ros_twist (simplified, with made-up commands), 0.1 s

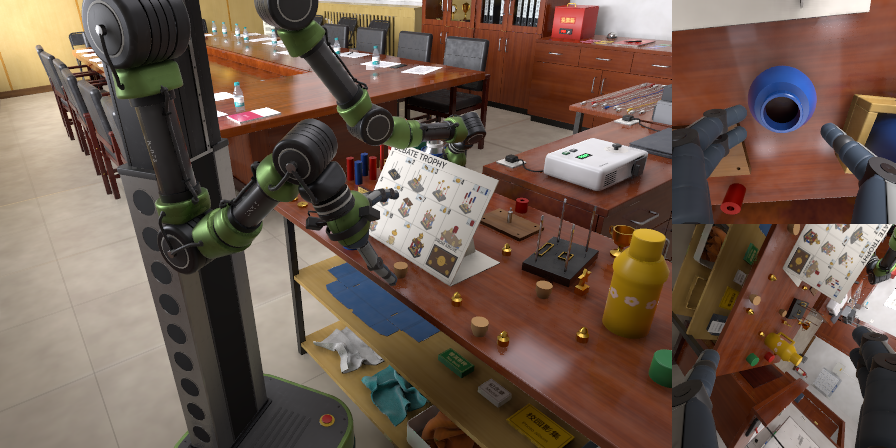R 459 -124 357, 25 76 -60, -28 65 70, 126, tips 0 -75 146, 12 74 147, -12 74 147. L 373 688 95, 0 0 -100, -75 66 0, 73, tips 0 46 145, 12 -44 147, -12 -44 146. Base. Camera 729 -830 776, -41 79 -46, 90 44 -5

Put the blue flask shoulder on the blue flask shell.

right_twist: {linear: {x: 0.000, y: 0.000, z: 0.000}, angular: {x: 0.00, y: 0.00, z: 0.00}}
right_gripper: {position: 0.126}
right_thumb: {thumb_x: 0.000, thumb_y: 0.000, thumb_z: 0.000}
right_index: {index_x: 0.000, index_y: 0.000, index_z: 0.000}
right_middle: {middle_x: 0.000, middle_y: 0.000, middle_z: 0.000}
left_twist: {linear: {x: 0.003, y: -0.010, z: -0.079}, angular: {x: 0.09, y: -0.06, z: 0.01}}
left_gripper: {position: 0.064}
left_thumb: {thumb_x: 0.000, thumb_y: -0.010, thumb_z: 0.000}
left_index: {index_x: 0.000, index_y: 0.010, index_z: 0.000}
left_middle: {middle_x: 0.000, middle_y: 0.000, middle_z: 0.000}
cmd_vel: {linear: {x: 0.000, y: 0.000}, angular: {z: 0.00}}
